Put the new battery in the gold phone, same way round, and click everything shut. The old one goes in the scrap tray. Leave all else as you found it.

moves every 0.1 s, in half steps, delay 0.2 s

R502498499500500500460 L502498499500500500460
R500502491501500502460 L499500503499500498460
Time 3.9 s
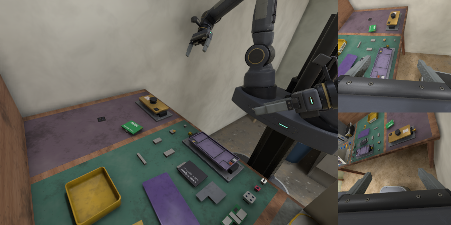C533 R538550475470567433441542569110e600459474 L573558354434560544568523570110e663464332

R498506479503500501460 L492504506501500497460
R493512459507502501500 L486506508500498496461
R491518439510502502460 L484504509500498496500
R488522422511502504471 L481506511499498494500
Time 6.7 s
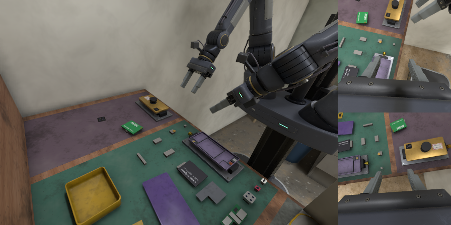C533 R524572406456582463444507582060e586460458 L546568369453578540567503574065e630468346

R490516443509502505500 L490504507500500496500
R493512455506502504500 L490504507500498496500
R499506477 L492502508
R501500493502500499500
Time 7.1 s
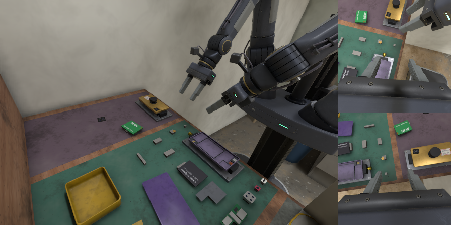C533 R522575396454583468445501583060e585461441 L543570370455580540567501574065e627469349

R502498499
hold
L500498500
hold
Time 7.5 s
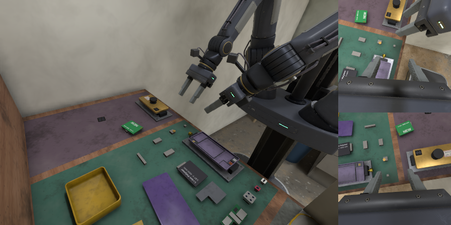C533 R522576394454583470445500584060e586462436 L542570371455580539566500575065e626469350

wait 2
L503498501
R504498500 L504498500
hold
R503498501 L503498501
hold
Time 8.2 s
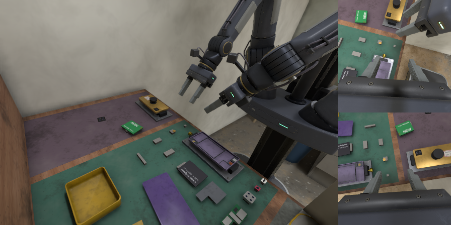C533 R522576394454583469445500584060e586462436 L542570371455580539566500575065e626469350

L503498501
R503498501 B501499499
B508496491
B521488478
B534481465
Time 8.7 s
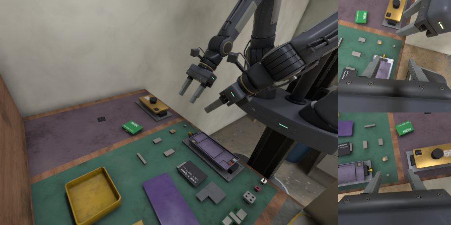C533 R522575394453583470445500584060e586462436 L542569372455580540567500575065e626469350

B541476457
B542476455
B535480462
B523486474
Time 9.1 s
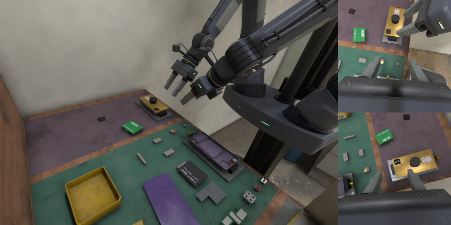C533 R502576408451583475455500589060e573462441 L520570383460580544574500567065e605469352

B509494490
hold
L505498497500500500500
L499500498
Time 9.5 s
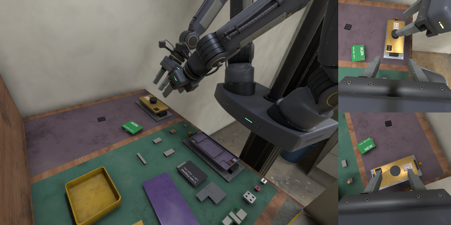C533 R492576418449583478460500592060e563461448 L508570392463581546579500562065e588469356

hold
hold
hold
R502500499
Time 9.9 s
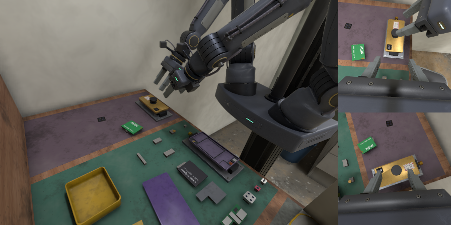C533 R493576417449583478460500592060e563462447 L508570391463581546578500562065e588469356

R493512497
R485526496
R477544494
R476554492e431536490
R484550494e440534499
